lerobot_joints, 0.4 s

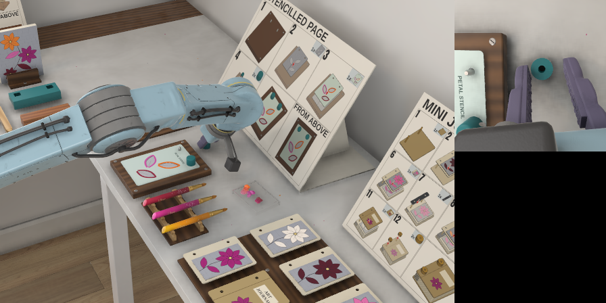R joints 18 69 42 57 -26 78 -118, 719 94 21, -10 57 -81, 99 17 -1, 30. Torso joints 446. Camera 87 -1064 935, 42 70 -58, 86 -50 2
{"j1.pos": 18.0, "j2.pos": 68.9, "j3.pos": 42.1, "j4.pos": 57.2, "j5.pos": -26.2, "j6.pos": 78.2, "j7.pos": -117.8, "grip.pos": 42, "t1.pos": 445.5}

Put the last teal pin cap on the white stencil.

{"j1.pos": 17.8, "j2.pos": 69.3, "j3.pos": 42.1, "j4.pos": 57.3, "j5.pos": -26.0, "j6.pos": 77.5, "j7.pos": -117.5, "grip.pos": 42, "t1.pos": 445.5}
